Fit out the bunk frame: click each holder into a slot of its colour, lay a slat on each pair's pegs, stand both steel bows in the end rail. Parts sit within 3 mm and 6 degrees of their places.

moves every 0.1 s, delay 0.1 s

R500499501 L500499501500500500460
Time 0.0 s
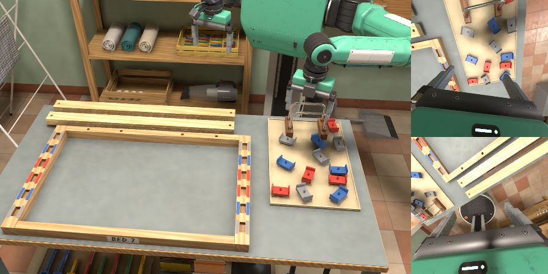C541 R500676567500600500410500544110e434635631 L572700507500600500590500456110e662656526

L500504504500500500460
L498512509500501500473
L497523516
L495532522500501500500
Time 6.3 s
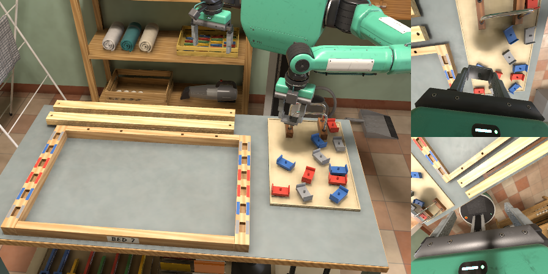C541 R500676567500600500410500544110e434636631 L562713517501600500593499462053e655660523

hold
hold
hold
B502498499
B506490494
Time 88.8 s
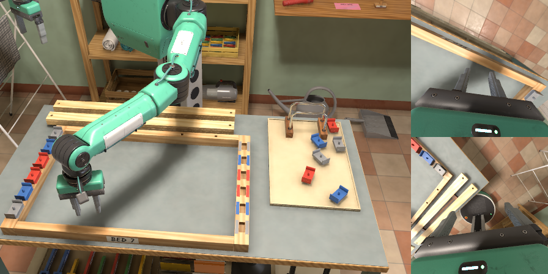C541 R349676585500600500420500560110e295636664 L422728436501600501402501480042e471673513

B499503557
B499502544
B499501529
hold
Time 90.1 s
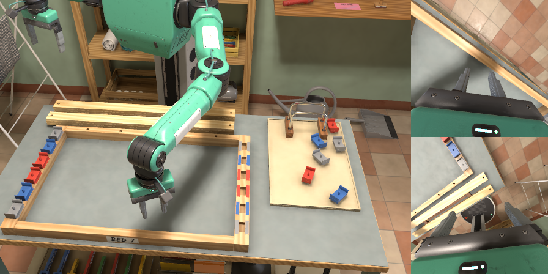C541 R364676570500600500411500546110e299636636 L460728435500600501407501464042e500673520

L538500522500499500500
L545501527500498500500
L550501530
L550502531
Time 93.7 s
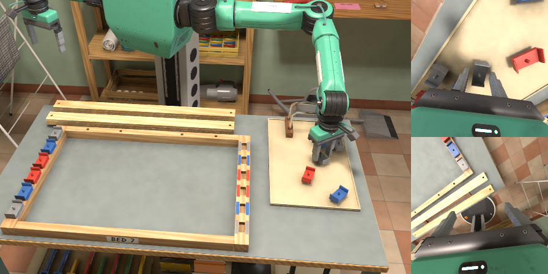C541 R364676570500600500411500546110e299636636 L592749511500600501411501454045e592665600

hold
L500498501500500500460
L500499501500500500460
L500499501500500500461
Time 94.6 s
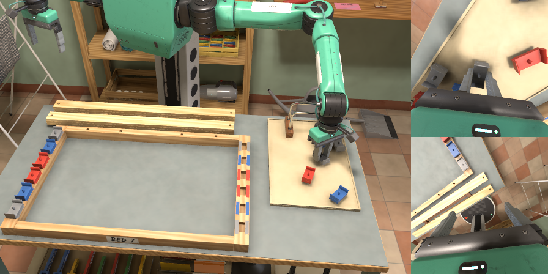C541 R364676570500600500411500546110e299636636 L591747511500600501411501454029e592665600

L487461504500503500500
L475458506500506500500e502500510
L460469508500510500500
L449484510500513500500
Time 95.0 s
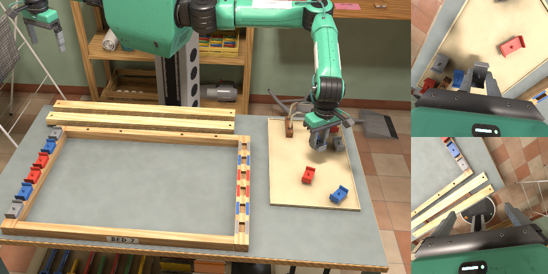C541 R364676570500600500411500546110e299636636 L584733512501600500409501460029e592664603

L444495512500514500500
L443498511500514501500e499502494
L442499512501514501500e498505488
L442499512501515501500e497505484
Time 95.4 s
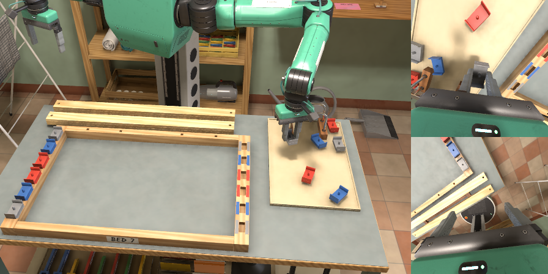C541 R364677570500600500411500546110e299636636 L561732516501600500402501479029e592664603

L443499512500515500500
L444501511500514500500
L449507510500512501500
L457514509500511501500
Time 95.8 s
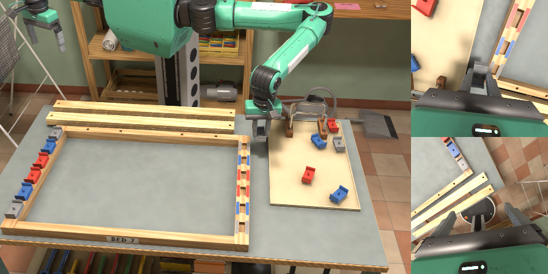C541 R364676570500600500411500546110e299636636 L537732520501600500400501500029e591665596

L474518506500507501500
L488517504
L497510503
hold
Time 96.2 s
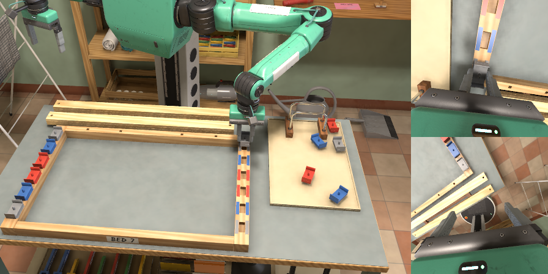C541 R364676570500600500411500546110e299636636 L528740522500600501400500508029e589666590

L500499501
hold
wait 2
L500500501
L500502501499501500500
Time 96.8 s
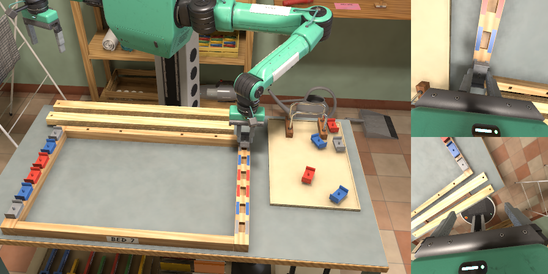C541 R364676570500600500411500546110e299636636 L528740522500600501400500508029e589666589

L499504501
L499505501
L500507501
L500509501
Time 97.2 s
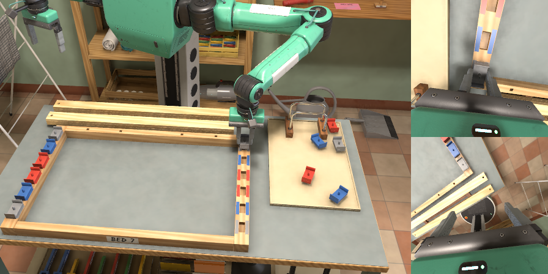C541 R364676570500600500411500546110e299636636 L528742522500600500400500509029e589666589

L500511501
L500514501
L500513502
L500511502
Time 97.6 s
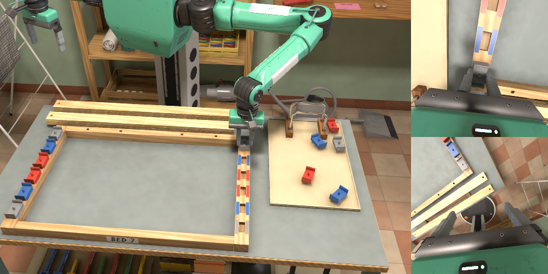C541 R364676571500600499411500546110e299636636 L528745522500600499400500509029e589666588

L500503501
L500498502
L500497502e500504500
hold
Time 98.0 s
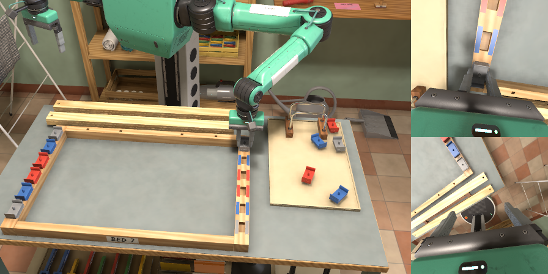C541 R364677570500600500411500546110e299636636 L528745522500600499400500509029e589666589

hold
hold
L500498502500500500500
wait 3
L500499501
hold
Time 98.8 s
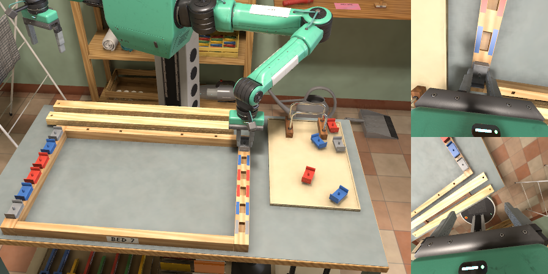C541 R364676570500600500411500546110e299636636 L528745522500600499400500509029e589666589

hold
hold
L500499502500500500513
hold
hold
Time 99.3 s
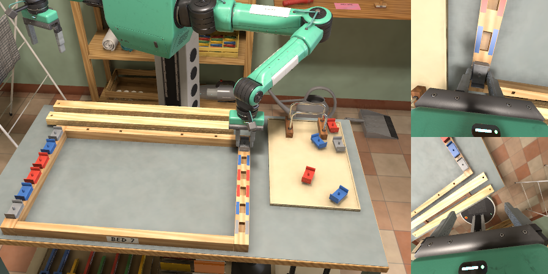C541 R364676570500600500411500546110e299636636 L528745522500600500400500509042e589666589

hold
L499498501
L500491501
L501479501
L512473502501497500500
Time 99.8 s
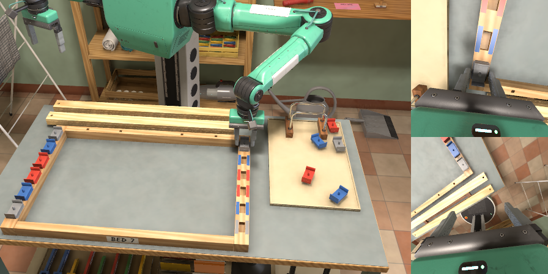C541 R364676570500600500411500546110e299636636 L528742522500600500400500509042e589666589

L530476505503494499500
L545484507504491499500
L552493508505490500500e506495527
L554498509505489500500e505496526
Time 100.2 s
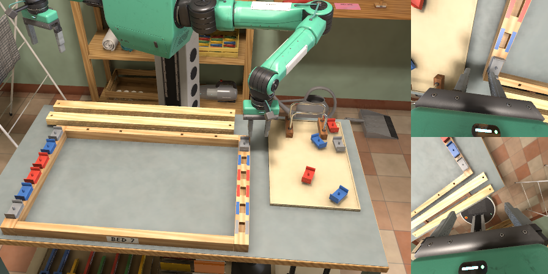C541 R364676570500600500411500546110e299636636 L542734523500600504400500499042e591664597

L554499509505489500503e504498523
L554498508505489500500
L554499508505489501500
L554499508505489501500
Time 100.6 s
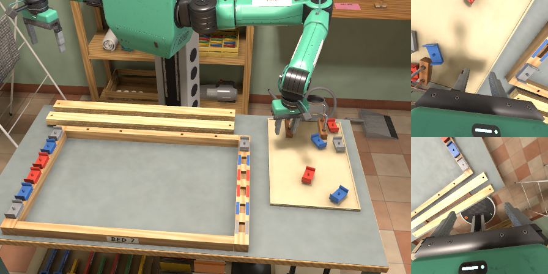C541 R364676570500600500411500546110e299636636 L565734527498599511401500483045e593663608

L554499508505489500500e501499508
L551502508505490500500
L545508507504492501500
L532512505503494501500
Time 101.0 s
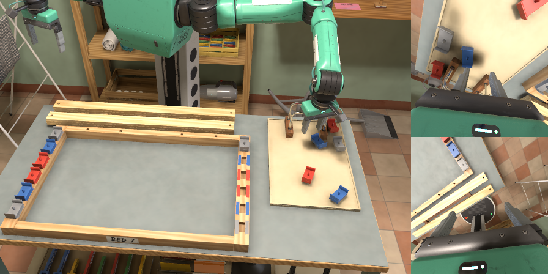C541 R364676570500600500411500546110e299636636 L589736530494598519406500467045e593661611

L517514503
L506511502500499499500
hold
hold
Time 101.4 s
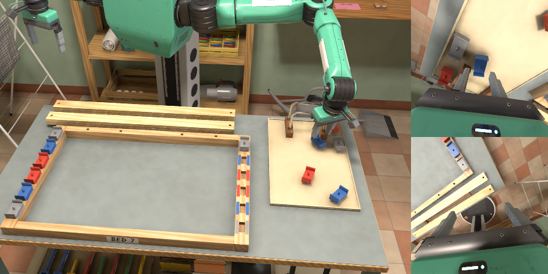C541 R364676570500600500411500546110e299636636 L594740531493598520407501464045e593661610

hold
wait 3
L499499500
hold
hold
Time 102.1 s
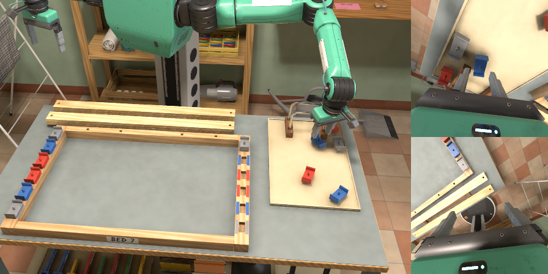C541 R364676570500600500411500546110e299636636 L594740531493598520407501464045e593661610

hold
L500508501500499500500
L500518502500498500500
L500521502e500507495
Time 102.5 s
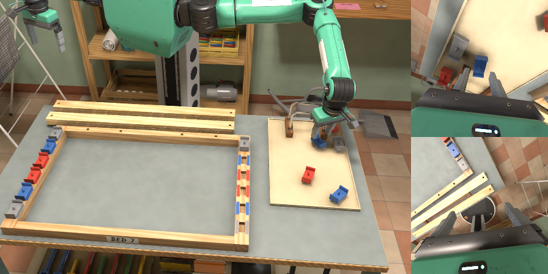C541 R364676570500600500411500546110e299636636 L594742531493598520407501464045e593662609

L500516501e500507496
L499508501e499501495
Le499498496
hold
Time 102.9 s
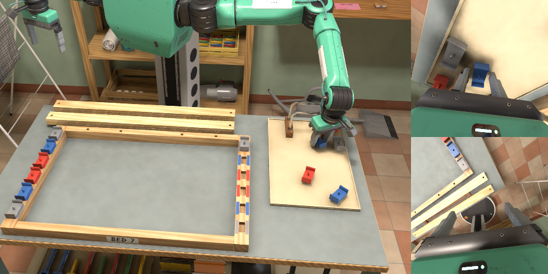C541 R364676570500600500411500546110e299636636 L594749531493598520407501463045e593663608

hold
hold
L500499501500500500460
L500499501500500500460
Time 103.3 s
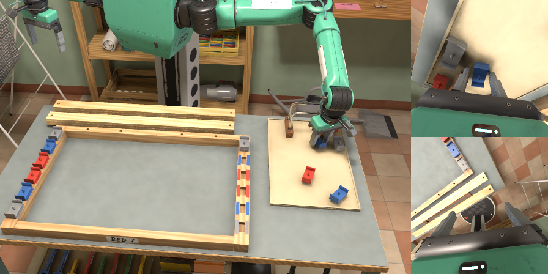C541 R364676570500600500411500546110e299636636 L594749531493598520407501463044e593663608

L500499501500500500460
L499499501500500500490
L499499501500500500490
L499499501500500500490
L500499501
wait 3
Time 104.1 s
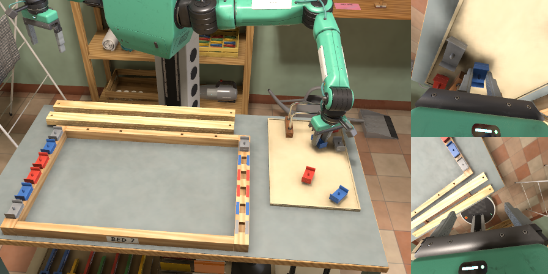C541 R364676570500600500411500546110e299636636 L594749531493598520407501463029e593663607

hold
L499487501
L498474501
L490462498500502500500e501500507
L479459494500504500500
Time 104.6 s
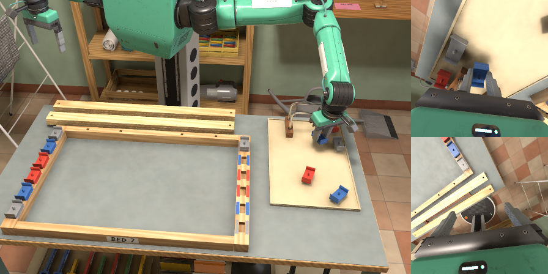C541 R364676570500600500411500546110e299636636 L593742530493598520407501463029e593662609

L465469487500507500500
L455484484500509500500
L449493482500510500500
L448497482500510501500
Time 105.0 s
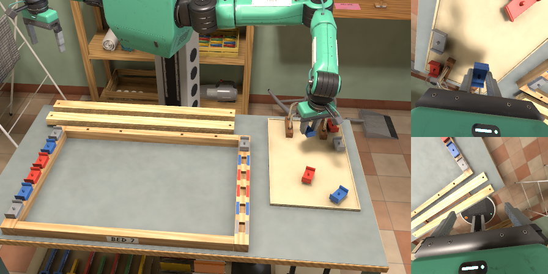C541 R364676570500600500411500546110e299636636 L575731523496598521403501475029e592662603

L448499482500510501500e493509466
L448499482500510500500e492512465
L447498481500510500500
L448498481500510500500
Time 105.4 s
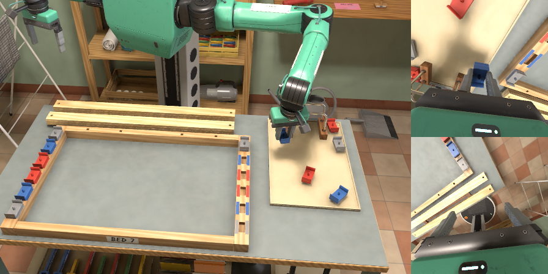C541 R364676570500600500411500546110e299636636 L556731516498598521401501488029e590665593

L448500482500510501500
L449502482500510501500
L455508484500509500500
L463514488500508500500
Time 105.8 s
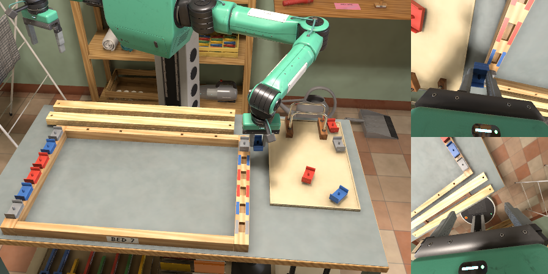C541 R364676570500600500411500546110e299636636 L532733507501598522400500504029e582670573

L477517493
L490516498499502500500
L498509501
L500502501
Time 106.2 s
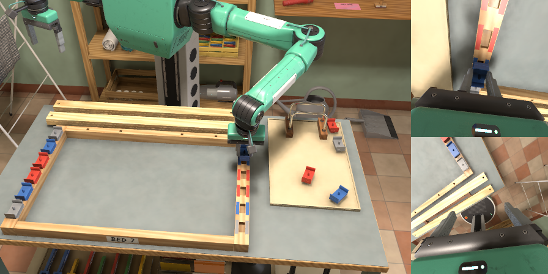C541 R364676570500600500411500546110e299636636 L526740505502598522400501508029e579672568

L500499501
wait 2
L500500501
L500502501
L500505501
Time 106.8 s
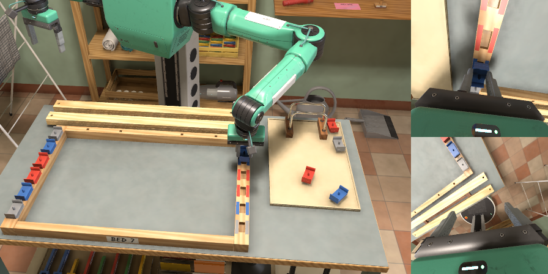C541 R364676570500600500411500546110e299636636 L526740504502598521400501508029e579672568

L499506501
L499507501
L500508501
L500513502
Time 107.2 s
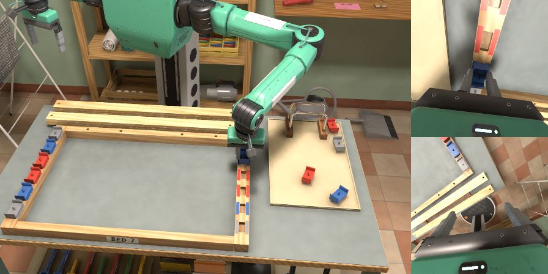C541 R364676571500600500411500546110e299636636 L526742504502598521400501508029e579672567

L500518501500500500500
L500515501
L500509501
L500504501
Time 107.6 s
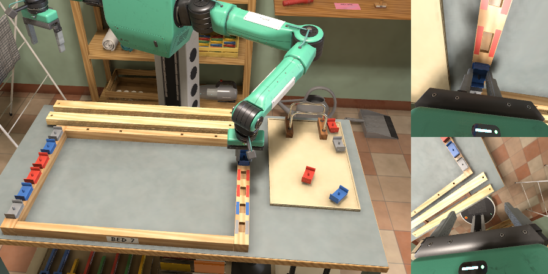C541 R364676571500600499411500546110e299636636 L526745505502598521400501508029e579673567

L500498501
L500497501
hold
hold
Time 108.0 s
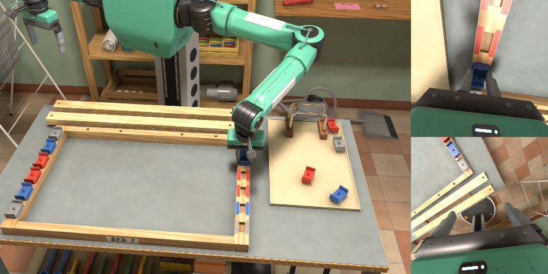C541 R364677570500600500411500546110e299636636 L526745505502598521400501508029e579673567

hold
L500498502
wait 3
L500498501500500500513
hold
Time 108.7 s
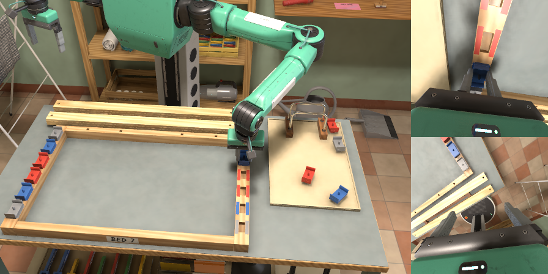C541 R364676570500600500411500546110e299636636 L526745505502598521400501508029e579672567

hold
L499499502
hold
L499489501
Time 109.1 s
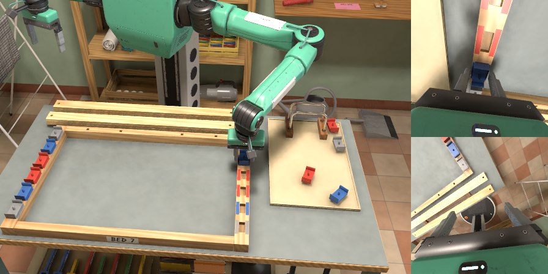C541 R364676570500600500411500546110e299636636 L526744505502598521400501508042e579672567

L500475500
L500459501
L501449502
L509447506499505500500
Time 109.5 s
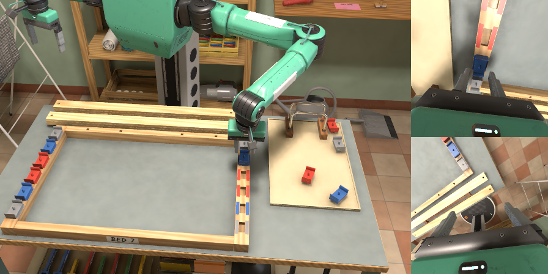C541 R364676570500600500411500546110e299636636 L526733504502598521400501508042e580671568

L519453512499510500500
L529467518498514500500
L536482521498517501526
L539493522498519501500
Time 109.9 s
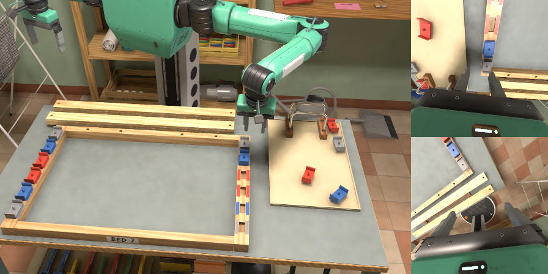C541 R364676570500600500411500546110e299636636 L535716510505598518403500523044e583669575

L539498522498519501500e514495536
L537499522497519501500e513497539
L537499522497519501500
L538499523498519501500
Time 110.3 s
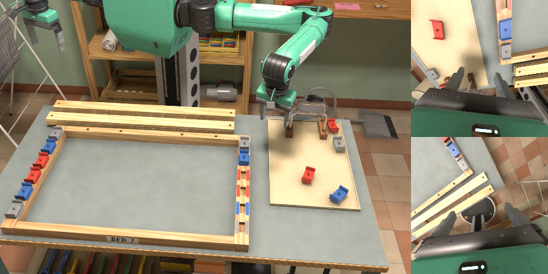C541 R364676570500600500411500546110e299636636 L554715519508599512415500552068e591665597

L538499522498519501500
L538499522498519502500
L538499522498519502500e504499539
L538499522498519502500e502500536
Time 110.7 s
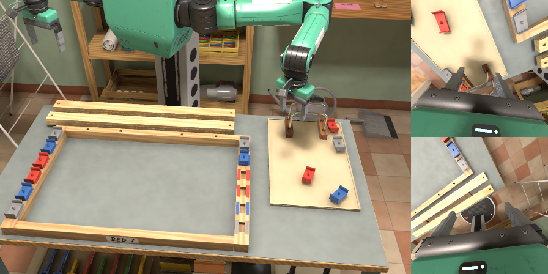C541 R364676570500600500411500546110e299636636 L570715529507599507432500574068e593663614

L537499522498519502500e501501536
L537499523499519502500e499499532
L537499523499519502500e498500530
L537498522499519502500e498503529
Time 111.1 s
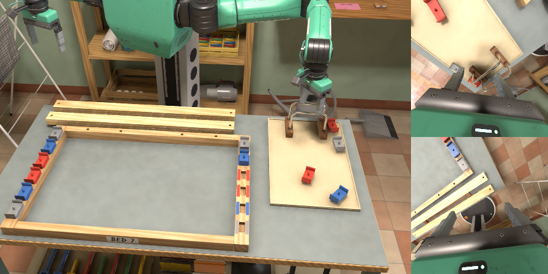C541 R364677570500600500411500546110e299636636 L584716537506600504452499588068e593663625

L538498522498519502500e497502527
L537501523499519502500e497503523
L537504523500519502500
L533515520500517502500
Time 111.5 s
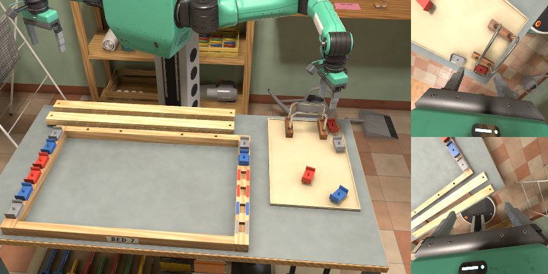C541 R364676570500600500411500546110e299636636 L600716546503600501478500598068e592664637

L529532518500515502500
L519541512500510501500e499514507
L508544506e500515502
L501536502500501500500e501511498
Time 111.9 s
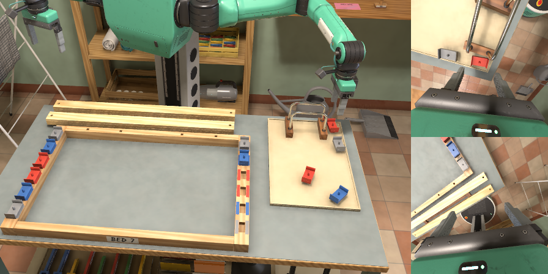C541 R364676570500600500411500546110e299636636 L610730552500600501496499600068e591668642

L499524501e501506498
L499512501
hold
hold
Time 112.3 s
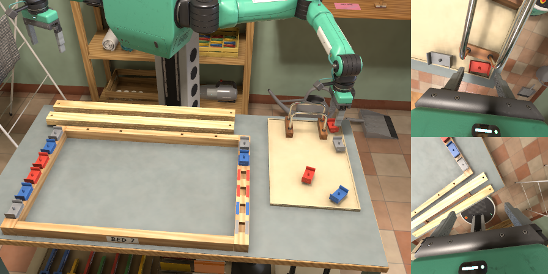C541 R364676570500600500411500546110e299636636 L610739552500600501496499600068e591671642

hold
L500509501
L500518501
L500520501
L500516502e500507499
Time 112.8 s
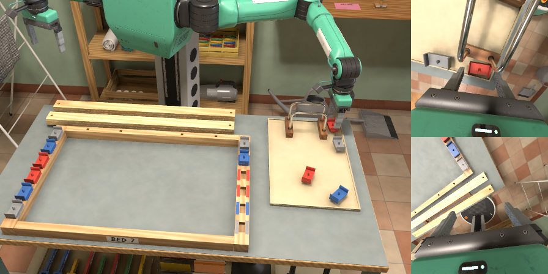C541 R364676570500600500411500546110e299636636 L610743552500600501496499600068e592672641

L500508502
L500502501
hold
L499499501
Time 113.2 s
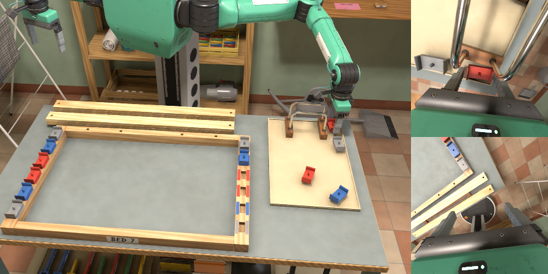C541 R364676570500600500411500546110e299636636 L611748552500600501496499600068e592673641

L499499501499500500460
L500499501499500500460
L500498502500500500460
L500498501500500500490
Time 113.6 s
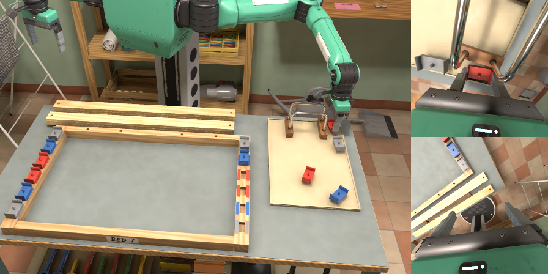C541 R364676570500600500411500546110e299636636 L611748552500600501496499600053e592673641

L499499501500500500490
L499499501500500500490
hold
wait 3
L500487501
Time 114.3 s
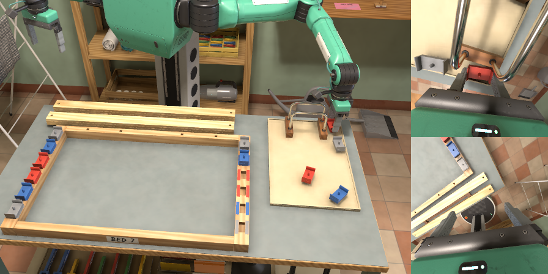C541 R364676570500600500411500546110e299636636 L610748552500600501496499600053e592673641

L500474501
L500459502e500491505
Re501499499 L499449501e499490504
Re501499499 L497445499e500487501
